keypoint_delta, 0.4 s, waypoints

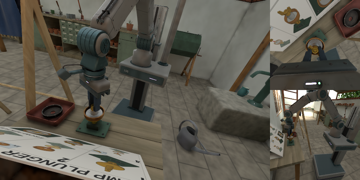R -101 304 354, 0 100 0, -74 0 67, 23. Base. Camera 424, 9 51 85, 99 -17 0

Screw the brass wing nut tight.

R499500500520500480483501519 B500500500
